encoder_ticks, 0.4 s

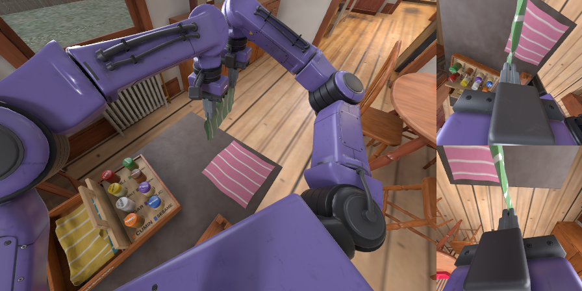R joints 104 47 99 78 -27 -144 -39, 559 -298 318, -1 1 -100, 78 63 0, 2. L joints 130 -17 69 57 -6 -107 47, 444 -156 316, 0 1 -100, -78 -62 -1, 2. Torso joints 733. Base. Head -25 55. Camera 115 -31 638, 52 -24 -82, -42 -91 0
3229,2587,3177,2932,1740,408,1600,2,3531,1860,2828,2694,1978,830,2586,2,733,0,0,2048,1763,2674

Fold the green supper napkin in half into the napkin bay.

3233,2590,3176,2934,1744,406,1598,3,3534,1857,2830,2691,1983,826,2589,3,733,0,0,2048,1763,2673
